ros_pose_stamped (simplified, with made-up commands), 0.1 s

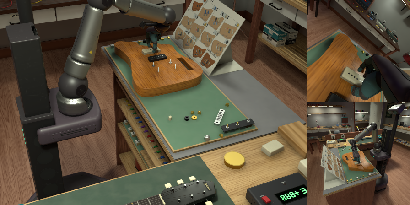R 495 243 936, -1 2 -100, -2 100 2, 28, tips 15 17 124, 15 76 125, 6 43 73, -10 41 62, -22 39 56. Base. Camera -184 -1321 1831, 33 74 -58, 92 -39 2
pose: {position: {x: 0.4953, y: 0.2430, z: 0.9360}, orientation: {x: 0.008, y: -1.000, z: -0.011, w: 0.005}}
gripper: {position: 0.0277}
thumb: {thumb_x: 0.0145, thumb_y: 0.0171, thumb_z: 0.1239}
index: {index_x: 0.0147, index_y: 0.0762, index_z: 0.1254}
middle: {middle_x: 0.0063, middle_y: 0.0434, middle_z: 0.0733}
ring: {ring_x: -0.0101, ring_y: 0.0408, ring_z: 0.0623}
little: {little_x: -0.0218, little_y: 0.0390, little_z: 0.0561}
base: {forward: 0.0000, left: 0.0000, turn_left: 0.000}

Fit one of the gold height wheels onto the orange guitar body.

pose: {position: {x: 0.4949, y: 0.2437, z: 0.9591}, orientation: {x: 0.008, y: -1.000, z: -0.011, w: 0.005}}
thumb: {thumb_x: 0.0146, thumb_y: 0.0169, thumb_z: 0.1239}
index: {index_x: 0.0147, index_y: 0.0760, index_z: 0.1254}
middle: {middle_x: 0.0063, middle_y: 0.0436, middle_z: 0.0741}
ring: {ring_x: -0.0101, ring_y: 0.0407, ring_z: 0.0637}
little: {little_x: -0.0207, little_y: 0.0390, little_z: 0.0577}
base: {forward: -0.0001, left: 0.0000, turn_left: 0.000}
